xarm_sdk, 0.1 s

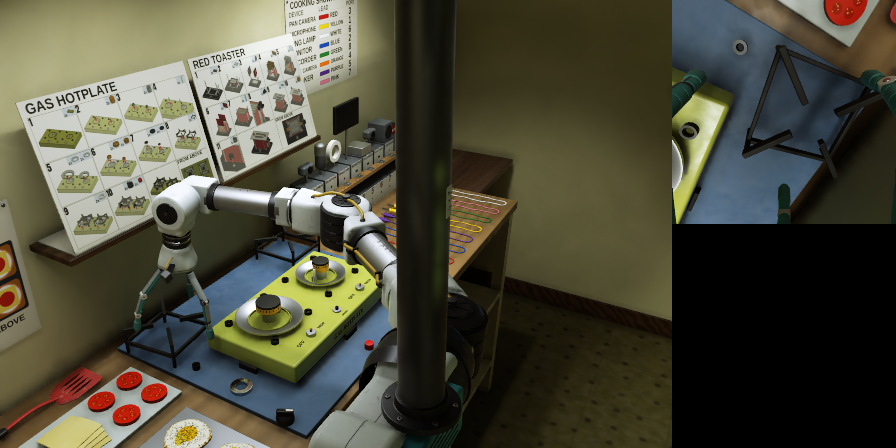R 715 -316 98, 12 0 -99, 99 -3 12, 175, tips 0 -95 199, 81 47 199, -81 47 200. Base. Camera -211 496 914, 47 -76 -44, -85 -52 -1
arm.set_servo_cartesian([715.4, -316.3, 98.1, 173.1, -0.4, 88.1])
arm.set_gripper_position(850)
arm.move_thumb(0.0, -94.7, 199.4)
arm.move_index(81.3, 47.1, 199.5)
arm.move_middle(-81.5, 47.2, 199.6)
base.move(0.0, 0.0, 0.0)

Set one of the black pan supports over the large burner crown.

arm.set_servo_cartesian([715.0, -316.9, 91.0, 173.3, 0.2, 90.4])
arm.move_thumb(0.0, -94.1, 198.8)
arm.move_index(81.6, 47.3, 199.3)
arm.move_middle(-81.5, 47.6, 199.0)
base.move(0.1, -0.1, 0.0)
